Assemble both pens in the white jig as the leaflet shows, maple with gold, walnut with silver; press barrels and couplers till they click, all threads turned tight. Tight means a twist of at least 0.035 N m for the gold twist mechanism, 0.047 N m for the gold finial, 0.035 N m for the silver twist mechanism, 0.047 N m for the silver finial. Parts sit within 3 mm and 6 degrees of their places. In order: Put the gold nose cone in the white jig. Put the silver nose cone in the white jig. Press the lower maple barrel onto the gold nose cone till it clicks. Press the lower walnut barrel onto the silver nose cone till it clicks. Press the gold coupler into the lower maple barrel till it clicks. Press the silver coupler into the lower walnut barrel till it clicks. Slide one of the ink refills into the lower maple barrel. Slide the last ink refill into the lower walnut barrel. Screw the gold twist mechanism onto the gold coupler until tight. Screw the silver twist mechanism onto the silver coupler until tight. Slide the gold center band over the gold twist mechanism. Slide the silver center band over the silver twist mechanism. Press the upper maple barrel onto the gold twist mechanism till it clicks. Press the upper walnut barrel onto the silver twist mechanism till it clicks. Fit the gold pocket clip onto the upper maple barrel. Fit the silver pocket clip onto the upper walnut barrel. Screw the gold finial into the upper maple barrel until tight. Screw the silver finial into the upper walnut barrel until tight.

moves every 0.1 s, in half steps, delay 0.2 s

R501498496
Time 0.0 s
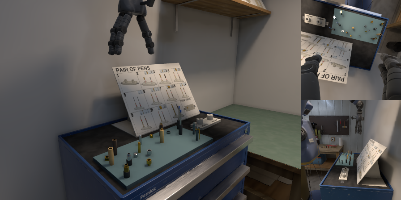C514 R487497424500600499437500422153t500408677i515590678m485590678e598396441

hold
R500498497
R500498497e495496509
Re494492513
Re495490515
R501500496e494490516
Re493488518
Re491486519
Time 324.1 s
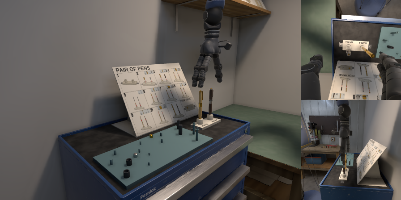C514 R565530460500600500425500434153t500410678i515589679m485589679e670419468

R497478495500498500500t500511500i500488500m500488500
R491474489t500511500m500489500
R480478483500498500500t500510500i500489500m500489500
R470486477500496500500t500507499i500489499m500489499
R463496473500494500500t500506499i500489499m500489499
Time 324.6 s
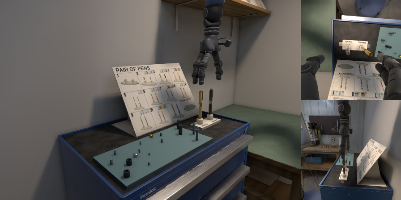C514 R564526459500600500426500433137t500419677i515579679m485579678e668416468

R457506468500494500500t500505500i500489500m500489500e449488501
R453512465500494500500t500507500i500488500m500488500
R450518463500492500500t500508500i500487500m500487500
R448524463500490500500t500509500i500488500m500488500
R446526461500490503500t500509500i500488500m500488500e436502500
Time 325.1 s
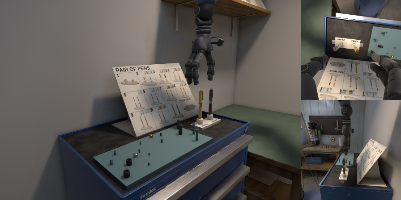C514 R553527452500600500429500429113t500428677i515564678m485563678e657413468

R449526461500490503500t500509500i500488495m500488495
R449526461500488503500t500509500i500488491m500488491
R449528461500488500500t500509500i500487485m500487485
R448526463500488500500t500509499i500488486m500488486
R448526463500488503500t500511495i500489491m500489491e439510495
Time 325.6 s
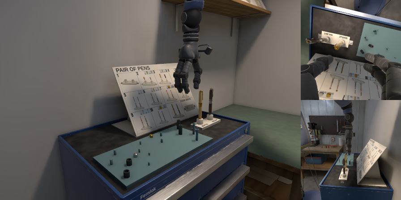C514 R537536441500600500438500422077t500443677i515542672m485542672e633413468

R449528461500488503500t500512490i500490496m500490496e440510493
R449526461499488502500t500512486i500490499m500490499e437516493
R449526464500490500500t500512486i500494499m500495499e440514493
R448526463502490501500t500510491i500495500m500495500
R447528460500490503500t500508496i500497500m500497500
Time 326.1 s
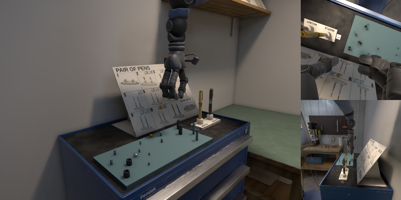C514 R523545431501600500447500415042t500461665i515525660m485525660e614415465

R448528463499490502500t500506499
R452530464500490500500t500505500m500498500e438522486
R453532465502492501500t500508500i500499500e442518484
R457534468500494503500t500503500e448524487
R463534473500494503500t500503500
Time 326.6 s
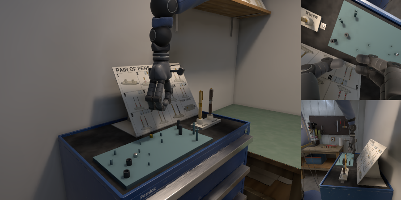C514 R508554422501600500455500411027t500472659i515522660m485521660e595420460

R473532476i500499500m500499500
R479532482500498500500t500501499
R485528487
R492526491t500501500i500501500m500501500
R495520496i500501500m500501500
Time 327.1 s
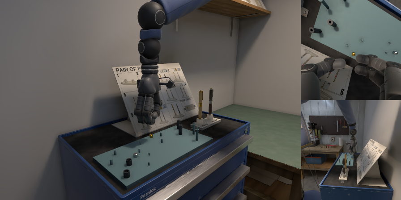C514 R500563416501600500459500409022t500476659i515521660m485520660e586425458

R498514496
R501506496t500501500
R501500496
hold
hold
